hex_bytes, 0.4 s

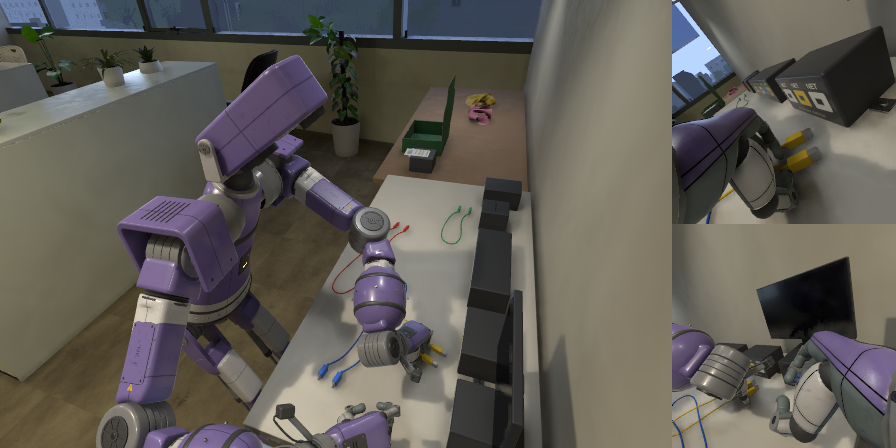R 29 677 387, 19 60 78, 97 -21 -7, 9, tips 17 30 107, 18 64 108, 6 44 74, -10 40 67. L 165 815 595, 20 97 17, -61 26 -75, 9, tips 17 -30 107, 18 -64 108, 6 -44 74, -10 -40 66. Base. Camera 817, -3 57 82, 100 6 0

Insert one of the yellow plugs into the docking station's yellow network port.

800800800800800800E7A80080080080080080080080080080080080080380A801800800800FC27FA7C48078018427FF800800800800800800800800800
